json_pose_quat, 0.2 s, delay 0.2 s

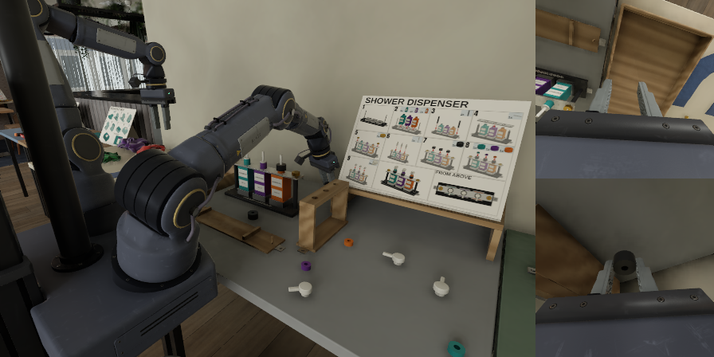R 746 -149 56, 31 -13 -94, 39 92 0, 32. L 373 298 280, 0 0 -100, -19 98 0, 38. Base. Camera -163 -608 444, 72 60 -35, 63 -77 -2
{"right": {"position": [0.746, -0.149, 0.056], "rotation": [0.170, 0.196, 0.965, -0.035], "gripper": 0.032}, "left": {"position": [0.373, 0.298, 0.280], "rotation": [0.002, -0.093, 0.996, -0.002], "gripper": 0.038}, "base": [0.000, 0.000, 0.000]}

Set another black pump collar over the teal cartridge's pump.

{"right": {"position": [0.703, -0.083, 0.123], "rotation": [0.171, -0.085, 0.982, 0.016], "gripper": 0.022}, "left": {"position": [0.372, 0.298, 0.280]}}
